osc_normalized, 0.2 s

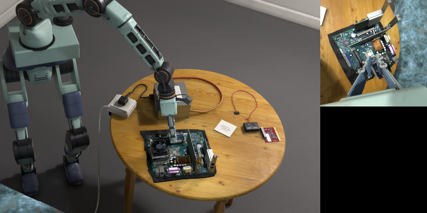R 580 423 108, 33 10 -94, 89 -37 28, 17. Camera 1751 -196 1548, -65 30 -70, 35 93 8

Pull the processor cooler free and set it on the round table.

[0.005, -0.048, 0.028, 0.127, 0.100, -0.388, 0.18]
